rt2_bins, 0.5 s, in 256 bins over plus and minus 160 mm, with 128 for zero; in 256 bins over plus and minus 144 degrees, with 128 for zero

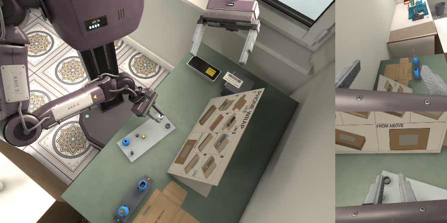R 365 72 115, 64 39 -67, 53 -85 0, 26. L 441 142 567, 58 -69 -42, -81 -43 -41, 110. Base. Camera 635 -167 974, -29 30 -91, 53 84 10

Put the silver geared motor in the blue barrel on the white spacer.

0 110 146 109 128 128 130 172 128 128 128 128 128 128 0 128 128 128
